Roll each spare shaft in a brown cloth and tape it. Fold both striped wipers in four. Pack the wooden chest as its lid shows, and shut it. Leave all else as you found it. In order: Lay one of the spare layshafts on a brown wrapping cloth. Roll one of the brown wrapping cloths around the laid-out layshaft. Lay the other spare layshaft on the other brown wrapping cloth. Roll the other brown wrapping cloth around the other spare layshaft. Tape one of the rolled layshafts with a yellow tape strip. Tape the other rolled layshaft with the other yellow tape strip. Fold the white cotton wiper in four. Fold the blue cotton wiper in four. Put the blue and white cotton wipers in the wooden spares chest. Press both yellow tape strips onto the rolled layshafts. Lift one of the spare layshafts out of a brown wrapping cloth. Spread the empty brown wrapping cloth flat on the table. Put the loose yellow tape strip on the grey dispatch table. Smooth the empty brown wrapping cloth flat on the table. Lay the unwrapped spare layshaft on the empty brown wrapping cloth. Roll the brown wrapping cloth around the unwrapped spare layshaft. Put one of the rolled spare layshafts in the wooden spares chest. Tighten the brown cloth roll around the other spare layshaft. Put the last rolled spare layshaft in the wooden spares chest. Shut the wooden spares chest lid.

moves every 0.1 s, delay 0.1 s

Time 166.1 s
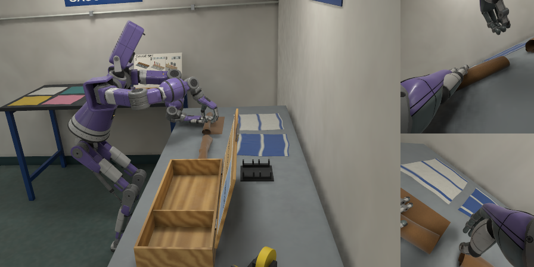C522 R501668716489599501599511490022t515528624i521565626m504565626r487566621e417622679 L492701760550584481414551500029t557396573i527357597m504347602r482354595e449634833

Lr501501502
Lt498501502
L499504499r500503504
hold
Lt499500502r500504505
Lt499500502
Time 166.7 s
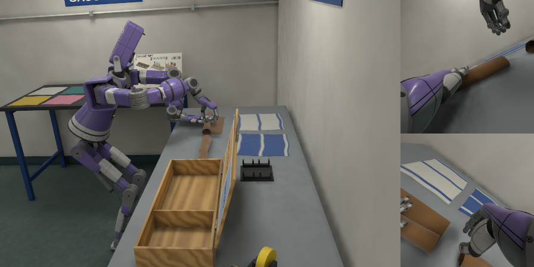C522 R501668716489599501599511490022t515528624i521565626m504565626r487566621e417622679 L492701760551584481414552501030t555396574i527357597m504347602r483353595e449634833

Lr499503504
hold
Lr500505505
Lr500506506
Lt500501501
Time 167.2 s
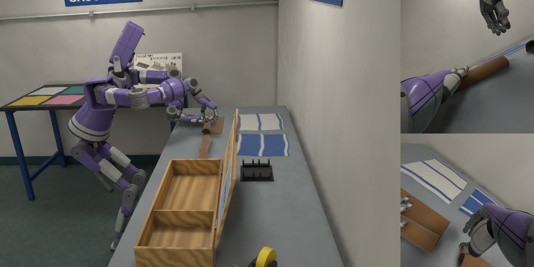C522 R501668716489599501599511490022t515528624i521565626m504565626r487566621e417622679 L492701760551584481414552501029t555396575i527357597m504347602r482353595e450634833

hold
Lr500503503
hold
Lt500501502r499501502
hold
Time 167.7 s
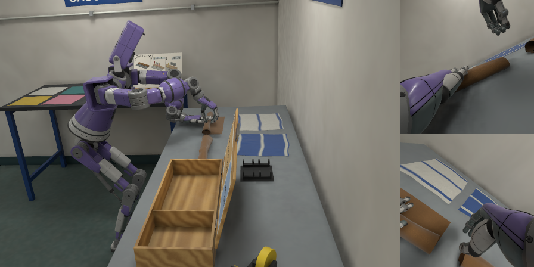C522 R501668716489599501599511490022t515528624i521565626m504565626r487566621e417622678 L492701759550584481414552501029t555396574i527357597m504347602r483357599e450634833

Lt499500502r499502502
Lt500500501r499502502
hold
Lt501501502
hold
